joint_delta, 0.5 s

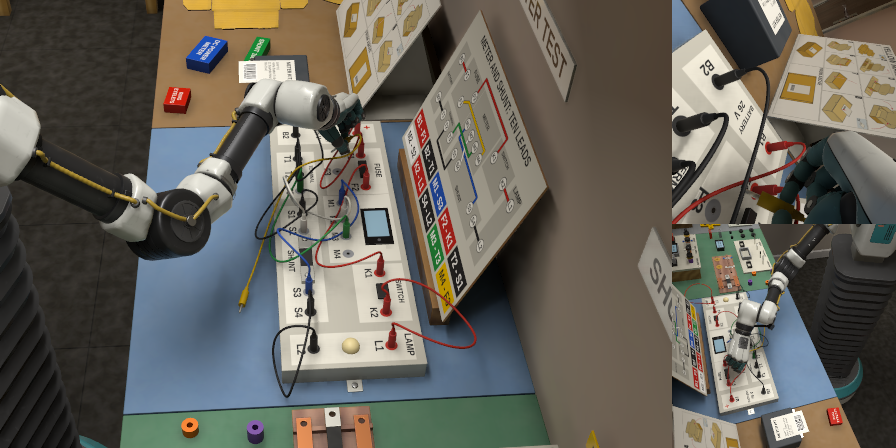R joints 19 37 78 27 -51 -28, 548 -548 94, 18 -44 -88, 97 25 7, 0, tips 18 35 106, 19 56 108, 7 45 63, -10 43 56, -22 42 50. Torso joints 461. Base. Camera -709 -829 1131, 70 17 -69, 26 -96 3

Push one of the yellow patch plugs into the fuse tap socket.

R510484428503558407499t501509496i502491495m500500500r500500500l500500500 B500500500
